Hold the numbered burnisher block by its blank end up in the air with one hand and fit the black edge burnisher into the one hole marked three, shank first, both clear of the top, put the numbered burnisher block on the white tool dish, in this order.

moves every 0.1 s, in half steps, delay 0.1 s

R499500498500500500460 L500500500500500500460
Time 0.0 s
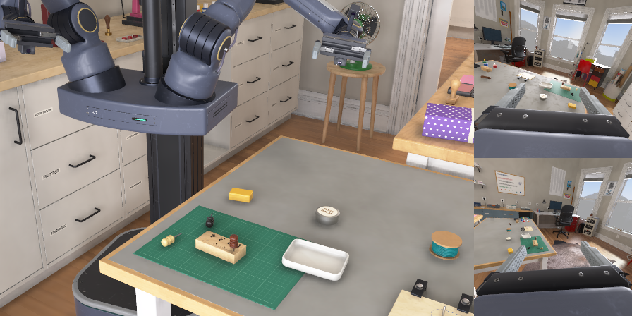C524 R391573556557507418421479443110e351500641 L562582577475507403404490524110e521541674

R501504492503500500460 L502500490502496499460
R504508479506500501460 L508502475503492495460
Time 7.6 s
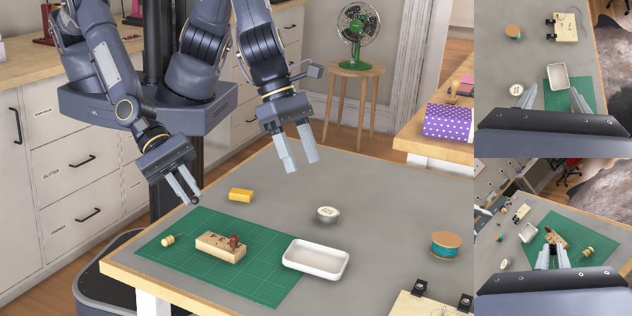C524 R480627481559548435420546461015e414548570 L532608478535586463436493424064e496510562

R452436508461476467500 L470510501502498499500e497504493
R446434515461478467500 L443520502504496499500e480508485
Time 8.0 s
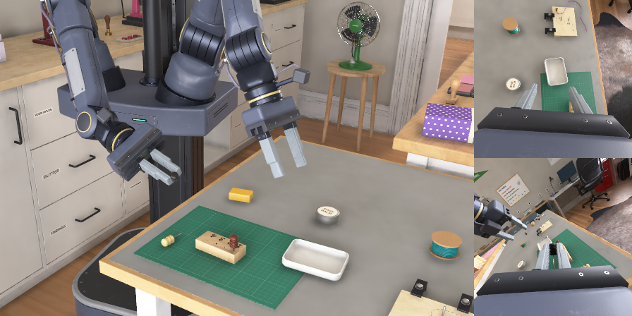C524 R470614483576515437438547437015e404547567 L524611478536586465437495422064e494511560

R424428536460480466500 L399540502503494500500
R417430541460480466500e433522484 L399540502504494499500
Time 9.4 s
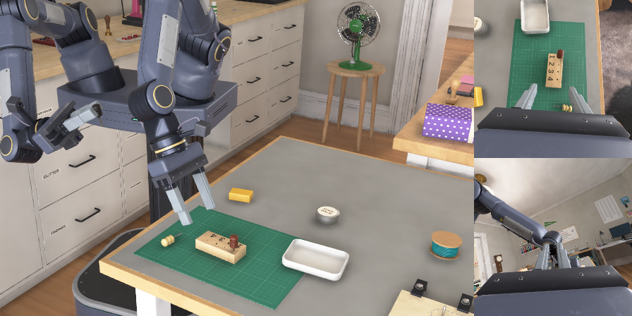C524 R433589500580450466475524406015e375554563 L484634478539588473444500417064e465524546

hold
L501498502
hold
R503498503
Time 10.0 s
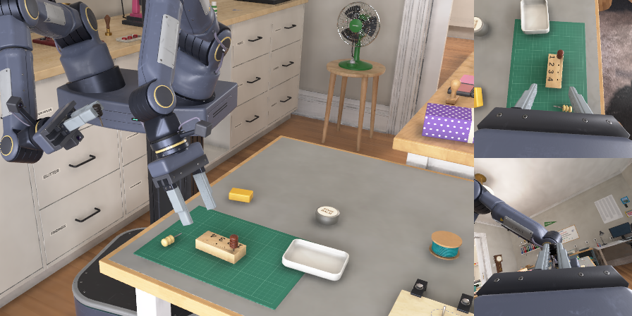C524 R434589500580450466475524406015e375554563 L484634477539588473444500417064e465524546

hold
L502506499
L505520496
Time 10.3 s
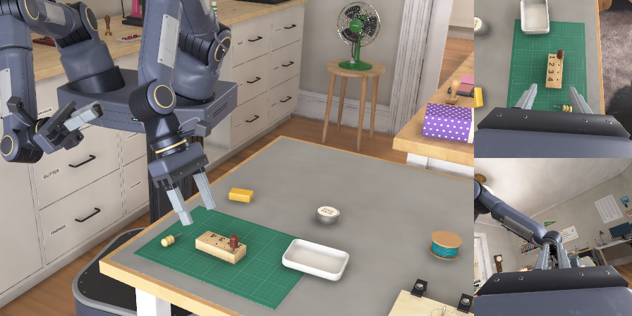C524 R433589500580450466475524406015e375554563 L484634477539588473444500417064e465524546

L508538494
L509550492
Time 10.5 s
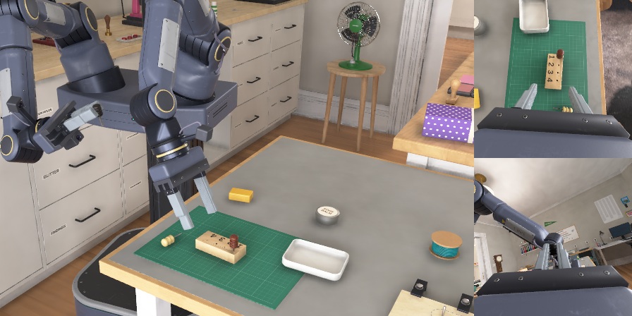C524 R433589500580450466475524406015e375554563 L485637477539588473444500417064e465526545

L509548492497502500500
L507532497
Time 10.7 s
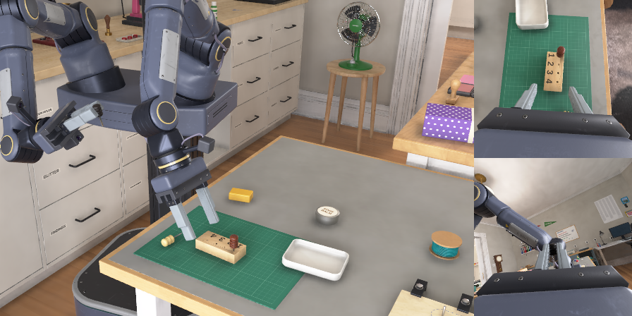C524 R433589500580450466475524406015e375554563 L486643476539588473444500417064e465529542

L503518500
L501508502500500500500
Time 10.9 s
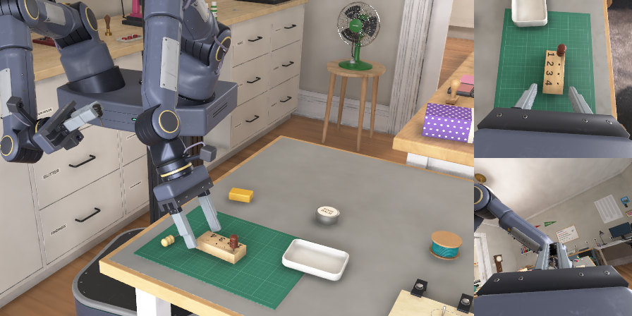C524 R433589500580450466475524406015e375554563 L486646475539588472443499418064e464532540

L501504502
hold
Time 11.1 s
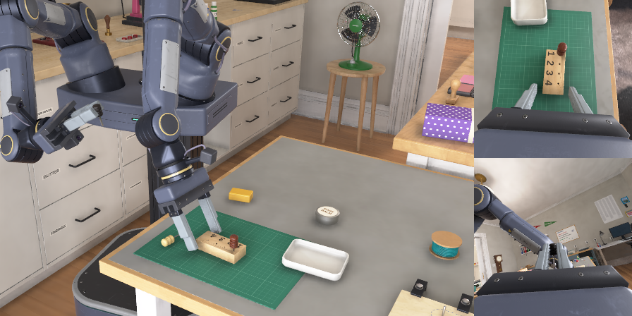C524 R433589500580450466475524406015e375554563 L486647475539588472443499418064e464533540

hold
L498498501500500500460
L498498501500500500460
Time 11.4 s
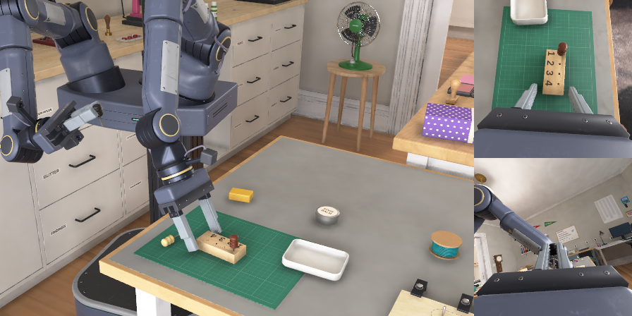C524 R433589500580450466475524406015e375554563 L487647475539588472443500418064e464533540

L500498503500500500460
L500498503500500500460
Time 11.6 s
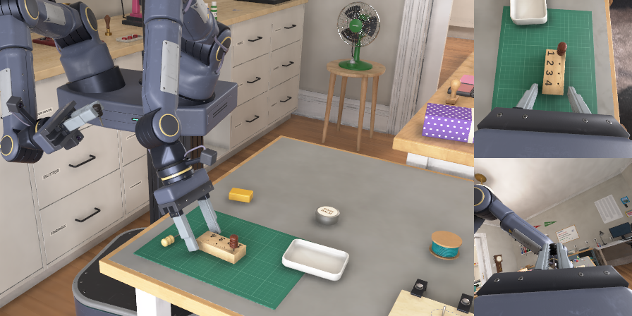C524 R433589500580450466475524406015e375554563 L486647475539588472443500418053e464533540

L500496503500500500460
L500496500500500500490
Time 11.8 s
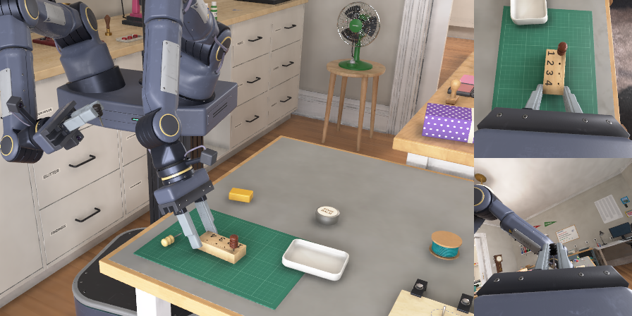C524 R433589500580450466475524406015e375554563 L486647475539588473443500418039e464533540

L500498500500500500490
L500498503500500500490
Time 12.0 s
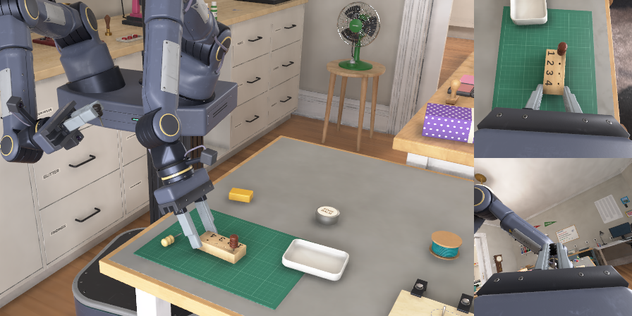C524 R433589500580450466475524406015e375554563 L487647475539588473443500418039e464533540

hold
hold
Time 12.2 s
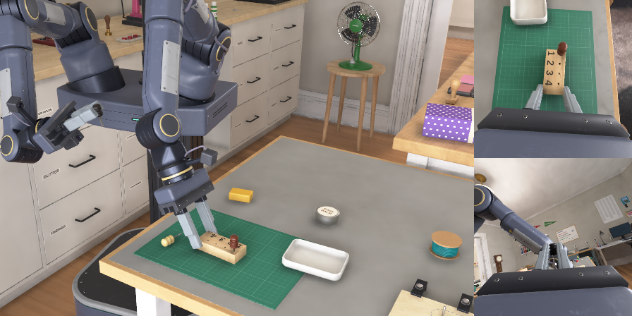C524 R433589500580450466475524406015e375554563 L487647475539588473443500418039e464533540

hold
hold
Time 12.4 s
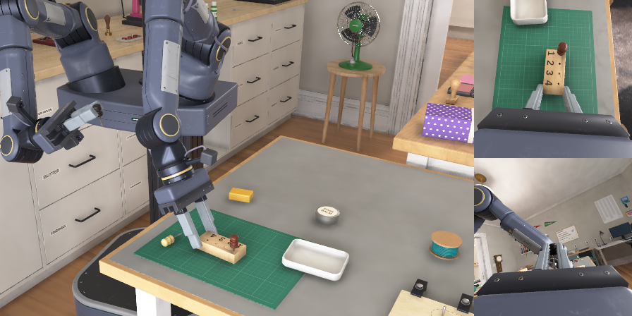C524 R433589500580450466475524406015e375554563 L486647475539588473443500418039e464533540

hold
L498492501
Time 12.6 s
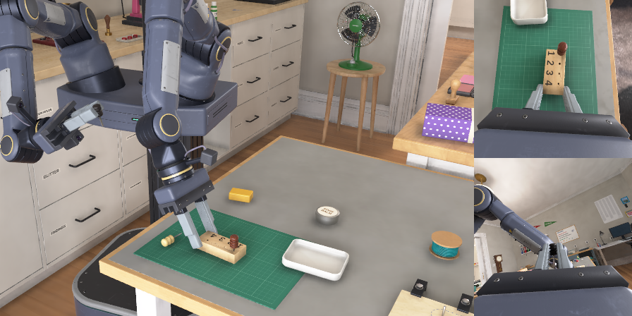C524 R433589500580450466475524406015e375554563 L486647475539588473443500418039e464533540

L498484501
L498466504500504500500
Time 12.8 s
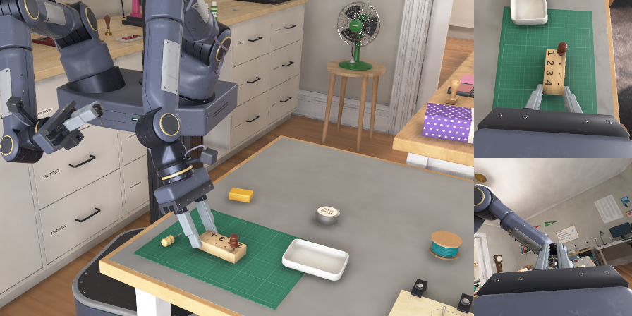C524 R433589500580450466475524406015e375554563 L486646475539588473443500418039e464533540

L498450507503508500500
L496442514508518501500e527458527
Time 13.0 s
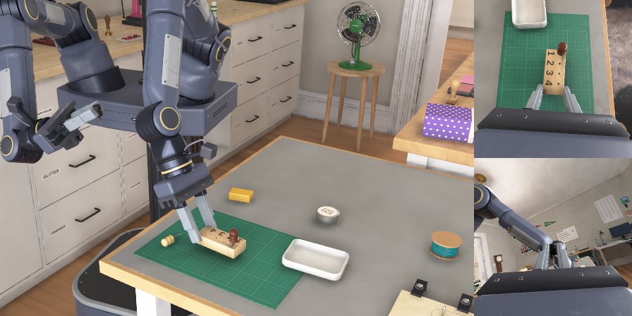C524 R433589500580450466475524406015e375554563 L486643475538588472442500419040e465531541

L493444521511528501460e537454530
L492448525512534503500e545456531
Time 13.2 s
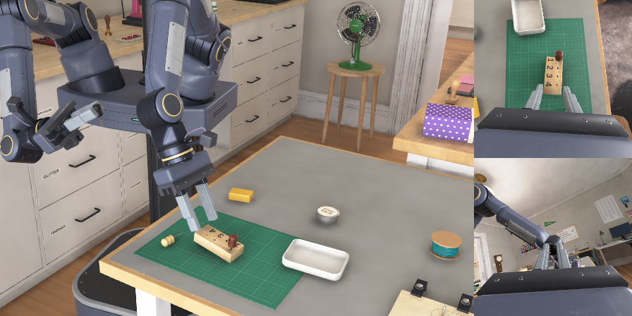C524 R433589500580450466475524406015e375554563 L486637476536589472436502423040e468527544

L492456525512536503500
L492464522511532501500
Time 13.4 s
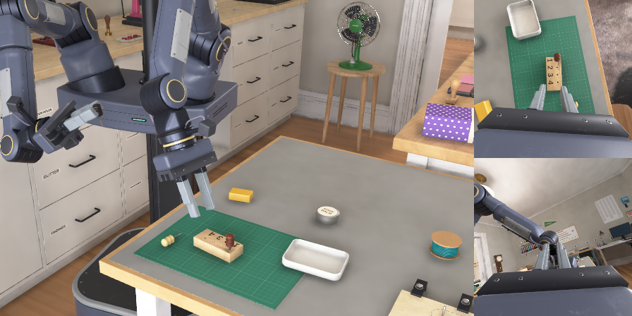C524 R433589500580450466475524406015e375554563 L485632479532591472427505432029e472522547

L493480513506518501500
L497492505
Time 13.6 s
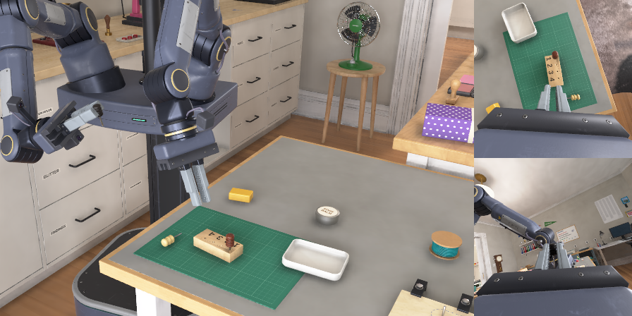C524 R434589500580450466475524406015e375554563 L484629481529592472420507441004e477518550

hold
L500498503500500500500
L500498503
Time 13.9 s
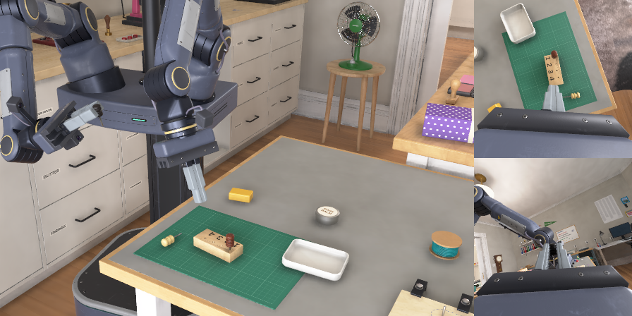C524 R433589500580450466475524406015e375554563 L484628481528592472419507441000e478517551

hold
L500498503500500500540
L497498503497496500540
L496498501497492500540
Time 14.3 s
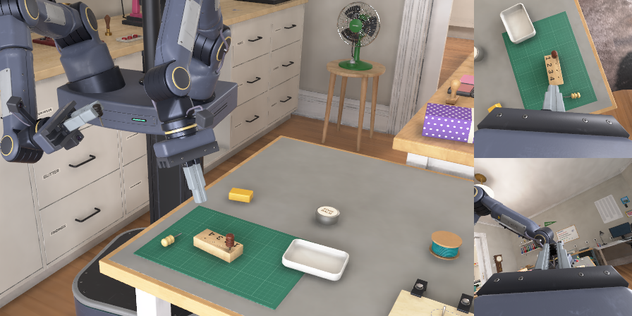C524 R433589500580450466475524406015e375554563 L484628481528592472419507441000e478517551

L494498499494486499540
L494496499490478498540
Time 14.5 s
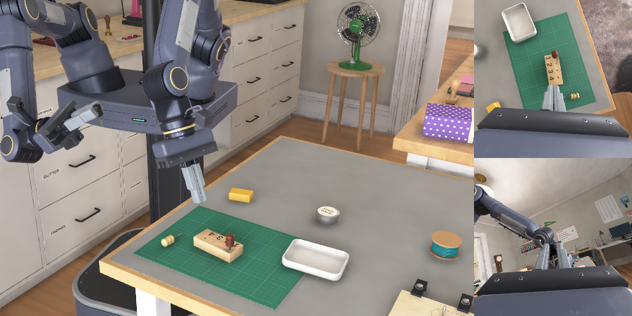C524 R433589500580450466475524406015e375554563 L484628481529591472422506438007e477517551

L492496499488474497540
L492500499486472498535
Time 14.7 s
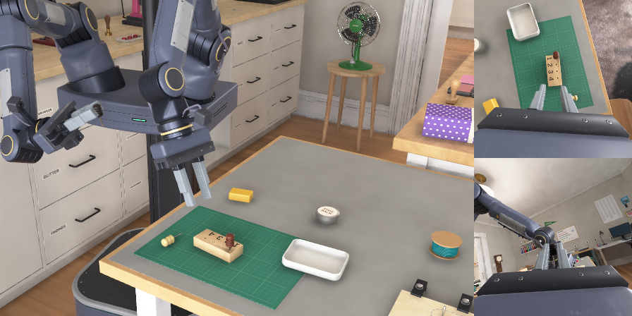C524 R434589500580450466475524406015e375554563 L483628481532590471427504432036e474518551

L496514495489478499500
L501526494492484499500
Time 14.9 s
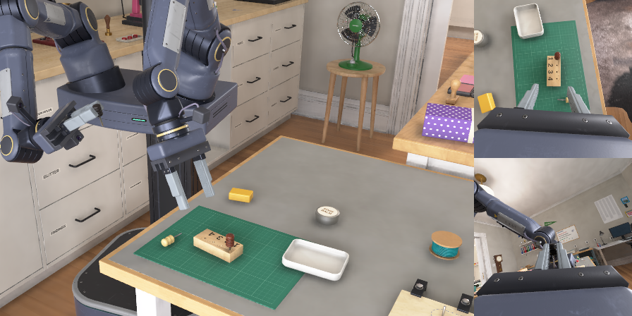C524 R433589500580450466475524406015e375554563 L482629480535589470434501425064e470518551

L502528496
L503520497
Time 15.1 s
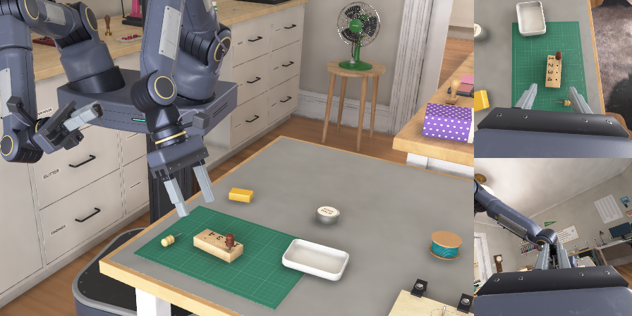C524 R433589500580450466475524406015e375554563 L483632479537588470438499422064e467521549

L503510500
hold
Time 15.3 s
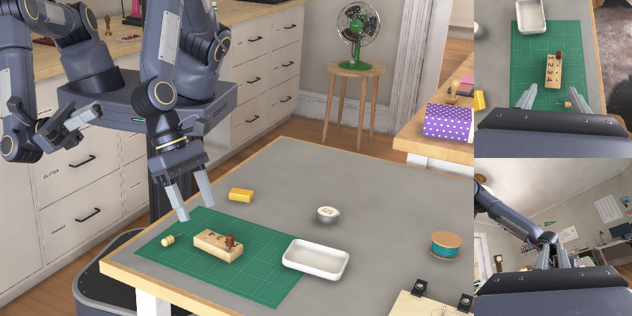C524 R433589500580450466475524406015e375554563 L483634479537588470438499422064e466522548

hold
hold
L503512500
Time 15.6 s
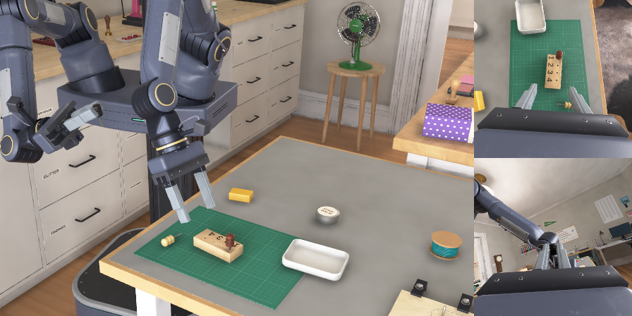C524 R433589500580450466475524406015e375554563 L483634479537588470438499422064e466523547

L506530498
L509546495
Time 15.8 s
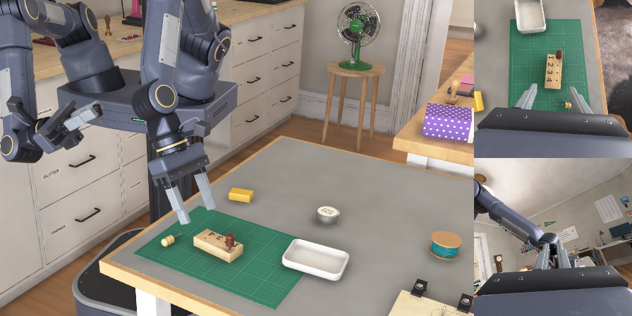C524 R433589500580450466475524406015e375554563 L483636479537588470438499422064e466523547

L511550494
L507540497500500500500
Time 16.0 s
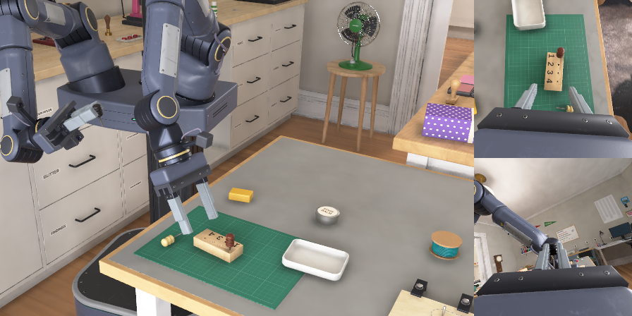C524 R433589500580450466475524406015e375554563 L484641478537588470438500422064e465526544

L503526497
L502512499
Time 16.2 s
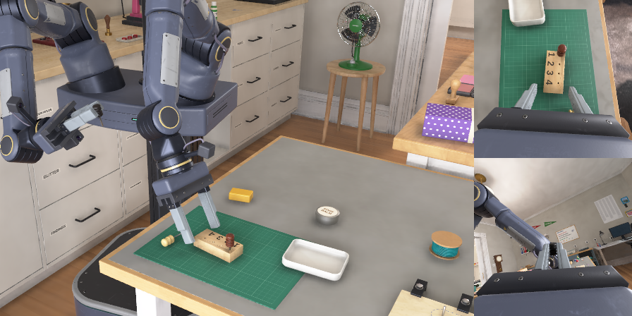C524 R433589500580450466475524406015e375554563 L485645477537588470438500422064e464530542

L500506500
hold
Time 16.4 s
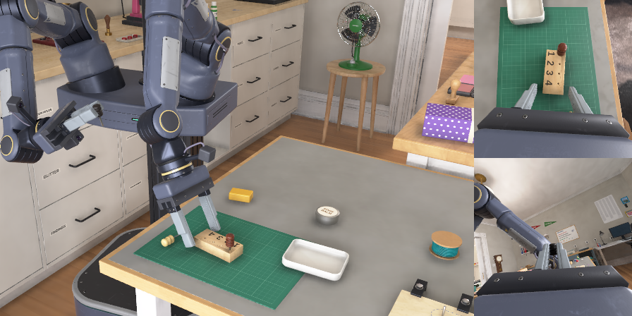C524 R433589500580450466475524406015e375554563 L485646477537588470438500422064e464531541

hold
hold
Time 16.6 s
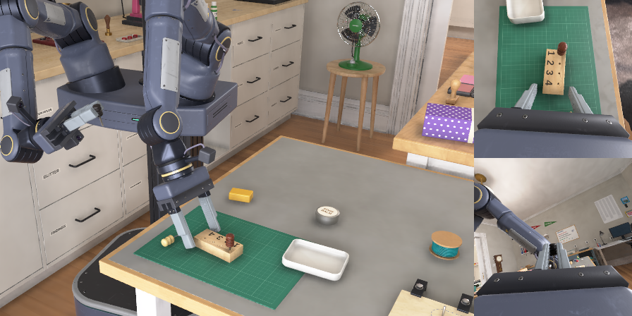C524 R433589500580450466475524406015e375554563 L485647477537588470438500422064e464532541

L500496503500500500460
L500498503500500500460
L500498503500500500460
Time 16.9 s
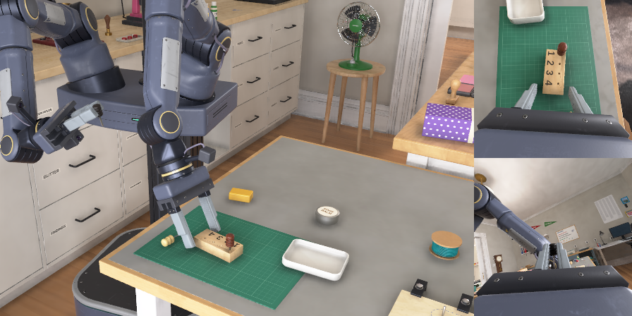C524 R433589500580450466475524406015e375554563 L485647477537588470438500422064e464532541

hold
hold
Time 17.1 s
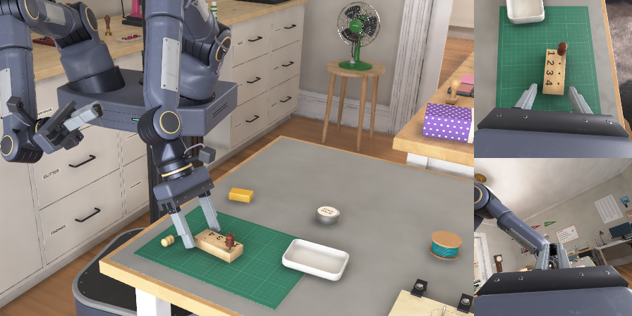C524 R433589500580450466475524406015e375554563 L485647477537588470438500422057e464532541

L500498503500500500460
L500498503500500500460
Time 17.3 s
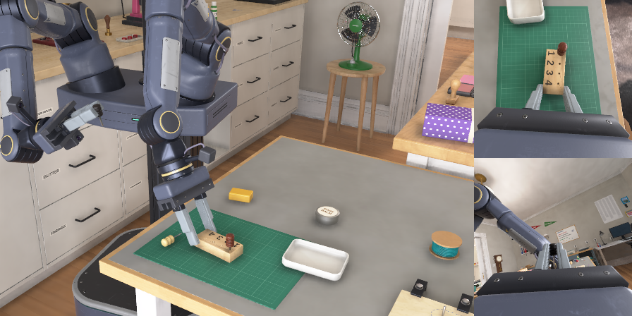C524 R433589500580450466475524406015e375554563 L485647477537588470438500422039e464532541

hold
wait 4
L498492501
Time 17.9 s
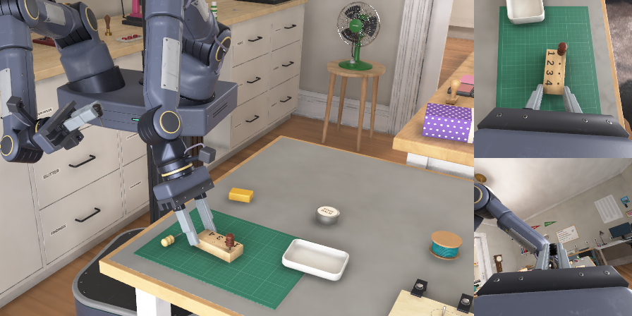C524 R433589500580450466475524406015e375554563 L485647477537588470438500422039e464532541

L500482503
L498462504500504500500
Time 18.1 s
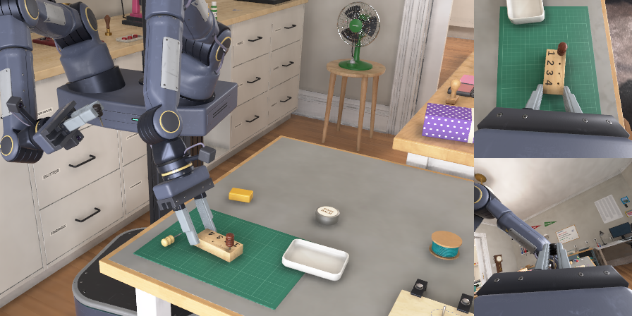C524 R433589500580450466475524406015e375554563 L485646477537588470438500422039e464531541

L498446507503510500500
L494438515508522501500e535454528
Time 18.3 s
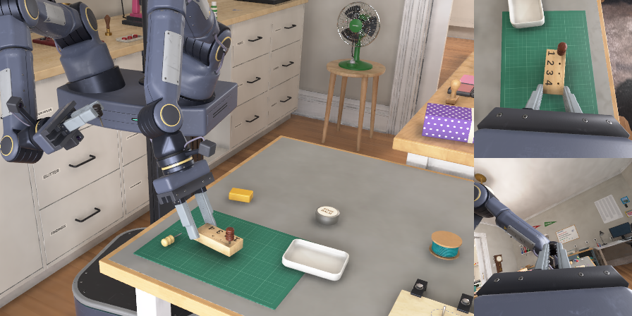C524 R433589500580450466475524406015e375554563 L485642477536588470436500423039e465529542

L493438521513532500500
L492446525514536502500
